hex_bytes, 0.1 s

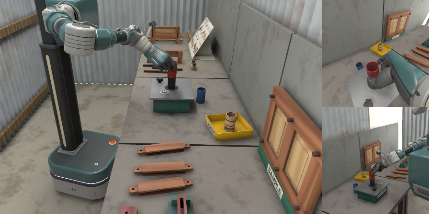R 51 442 1174, 49 78 38, 62 -1 -79, 24, tips 21 21 124, 16 76 126, 7 44 63, -10 42 56, -22 42 51. Base. Camera 634, 1 48 87, 100 -1 0

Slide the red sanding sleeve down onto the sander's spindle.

8028077F3800800800AAD7E78078008008148018007F3826800800800800800800800800800
